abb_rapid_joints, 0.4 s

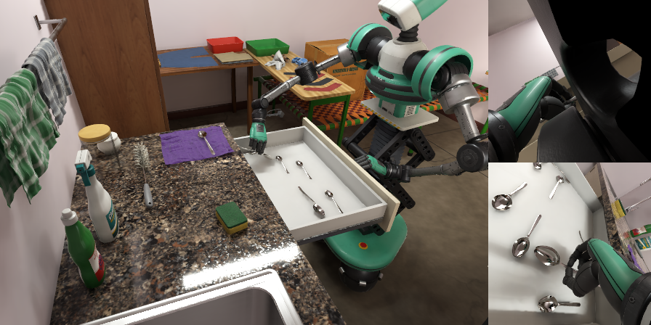R joints 60 30 -65 63 90 -51 -66, 601 -108 49, 20 -1 -98, 20 98 3, 0, tips 18 37 106, 20 51 107, 6 45 63, -10 42 56, -22 42 50. L joints 10 56 -92 106 -110 -77 135, 255 110 30, 81 -36 -46, -42 19 -89, 0, tips 17 -45 123, 20 -55 125, 4 -41 120, -13 -47 121, -26 -52 108. Torso joints 292. Base. Camera 1035 1001 826, -26 -78 -57, -95 32 -1
T_ROB_R: MoveAbsJ [59.7,29.7,-65.2,62.6,90.1,-50.7,-66.4], vmax, fine, tool0;
T_ROB_R: g_MoveTo 0.0;
T_ROB_R: Set_thumb [17.8,37.0,106.4];
T_ROB_R: Set_index [19.6,51.3,106.8];
T_ROB_R: Set_middle [6.3,44.8,62.5];
T_ROB_R: Set_ring [-10.0,42.5,55.9];
T_ROB_R: Set_little [-21.9,41.9,50.5];
T_ROB_L: MoveAbsJ [9.9,56.1,-92.3,106.4,-109.8,-77.2,134.9], vmax, fine, tool0;
T_ROB_L: g_MoveTo 0.0;
T_ROB_L: Set_thumb [17.3,-45.0,122.6];
T_ROB_L: Set_index [20.2,-54.5,125.3];
T_ROB_L: Set_middle [4.4,-40.9,120.3];
T_ROB_L: Set_ring [-13.0,-46.9,121.5];
T_ROB_L: Set_little [-26.5,-52.0,108.4];
Set_torso [292.3];
Set_base [0.0,0.0,0.0];

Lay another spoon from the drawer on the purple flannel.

T_ROB_R: MoveAbsJ [59.4,36.1,-66.2,74.3,88.3,-50.6,-59.0], vmax, fine, tool0;
T_ROB_R: Set_thumb [18.5,41.6,104.0];
T_ROB_R: Set_index [20.0,48.3,105.3];
T_ROB_R: Set_middle [6.3,44.8,62.4];
T_ROB_R: Set_ring [-10.1,42.7,55.7];
T_ROB_R: Set_little [-21.5,41.9,50.4];
T_ROB_L: MoveAbsJ [9.7,56.5,-92.4,106.9,-109.9,-77.1,134.5], vmax, fine, tool0;
T_ROB_L: Set_thumb [16.3,-75.0,105.5];
T_ROB_L: Set_index [19.4,-31.8,113.3];
T_ROB_L: Set_middle [4.6,-38.8,119.1];
T_ROB_L: Set_ring [-13.0,-46.8,121.4];
T_ROB_L: Set_little [-25.5,-52.0,108.4];
